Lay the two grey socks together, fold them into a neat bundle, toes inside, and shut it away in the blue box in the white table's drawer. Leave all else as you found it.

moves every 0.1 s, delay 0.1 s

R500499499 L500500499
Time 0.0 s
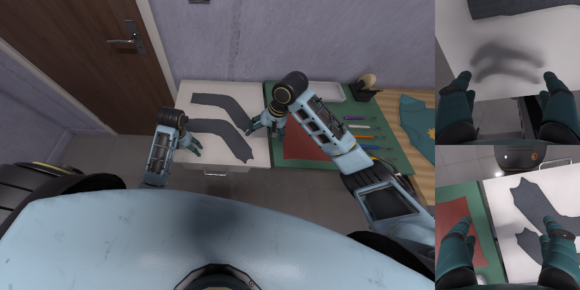C563 R548624326500600500402500520112t519434631i519566631m481566631r481434631e595590270 L465648320500600500598500480112t519566631i519434631m481434631r481566631e446616249

R500497499 L500497499
R500490499e500491501 L500490499e500491501
R499481499e500482501 L500480499e500482501
R499474499e499475501 L500474500e500475501
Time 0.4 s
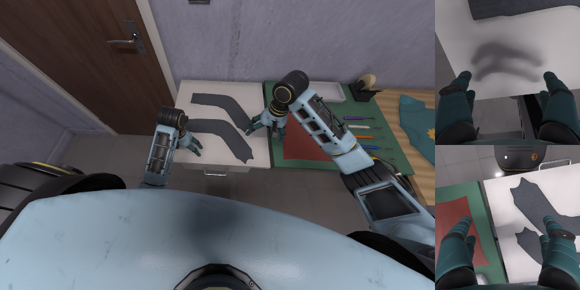C563 R548623326500600500402500520112t519434631i519566631m481566631r481434631e595591270 L465648320500600500598500480112t519566631i519434631m481434631r481566631e446617249

R499473499e499474500 L499474499e500474501
R500478499e500477500 L499479499e500476500
R500487499e500485500 L500487499e500484500
hold
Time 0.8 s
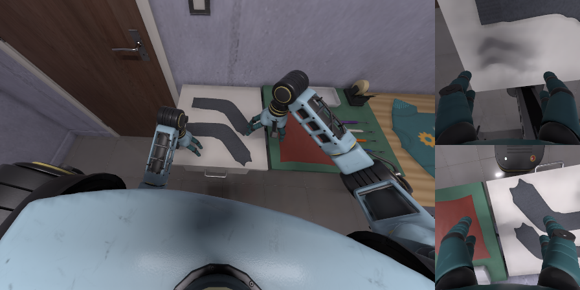C563 R548623326500600500402500520112t519434631i519566631m481566631r481434631e595591270 L465648320500600500598500480112t519566631i519434631m481434631r481566631e446617249

hold
hold
hold
hold
B506503498
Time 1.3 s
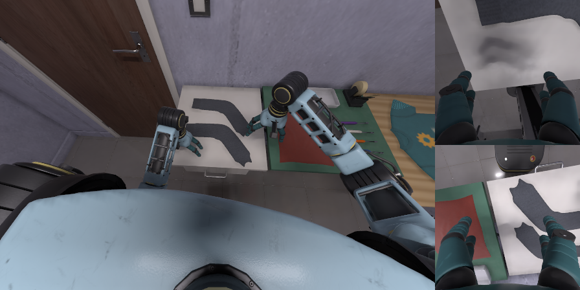C563 R548624326500600500402500520112t519434631i519566631m481566631r481434631e595590269 L465648320500600500598500480112t519566631i519434631m481434631r481566631e446616249

B518507495
B531512490
B541516487
B547519486
